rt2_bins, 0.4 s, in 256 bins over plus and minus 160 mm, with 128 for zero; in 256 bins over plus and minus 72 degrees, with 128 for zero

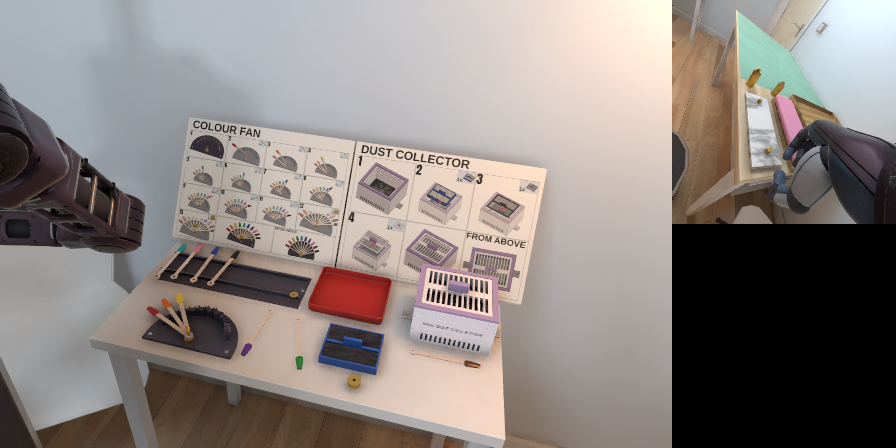R 372 2 100, -1 5 -100, 8 100 5, 8, tips 15 25 91, 15 54 92, 5 37 62, -8 34 56, -18 32 49. Base. Camera -502 -142 722, 63 -56 -55, -64 -76 5

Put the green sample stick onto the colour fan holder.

0 92 65 123 127 128 81 231 128 128 128 128 128 128 128 128 128 128 128 128 128 128 128 128 128 128
